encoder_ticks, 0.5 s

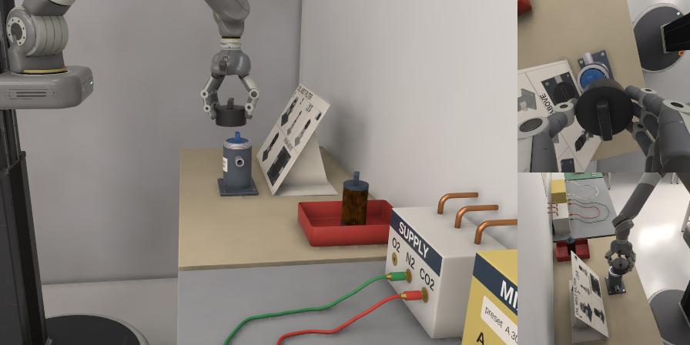R joints 36 38 51 111 -55 58 -137, 562 43 228, 0 0 -100, -93 38 0, 81, tips 0 -52 176, 30 44 178, 0 52 178, -30 43 178. Torso joints 881. Base. Camera 430 -1439 508, 14 94 -30, 99 -14 2
2455,2484,2630,3312,1425,2709,488,81,0,-52,176,30,44,178,0,52,178,-30,43,178,881,0,0,2048

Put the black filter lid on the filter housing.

2492,2552,2638,3290,1350,2713,243,66,0,-20,169,30,27,175,0,30,175,-30,27,175,881,0,0,2048
